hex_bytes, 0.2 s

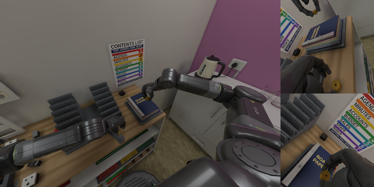R 50 426 425, 0 100 0, -63 0 77, 18, tips 15 30 125, 24 63 125, 6 64 126, -10 43 56, -22 42 51. L -115 524 254, 0 100 0, -39 0 -92, 38, tips 15 -20 124, 23 -74 125, 6 -73 125, -10 -40 66, -21 -39 59. Base. Camera 577, 0 67 74, 100 -1 0

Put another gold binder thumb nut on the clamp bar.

800800800800800800F607F47F68008008008008008008008008008008008008007F78098CF80080080099A800800800800800800800800800800800800800800800800800800
